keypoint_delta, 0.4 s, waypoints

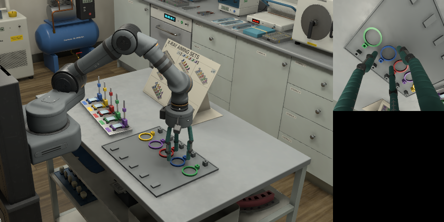R 65 905 1365, 1 100 -1, -80 0 -60, 69. Base. Camera 951, 1 47 88, 100 -2 0

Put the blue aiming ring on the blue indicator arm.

R501523500501500500499501503 B500500500
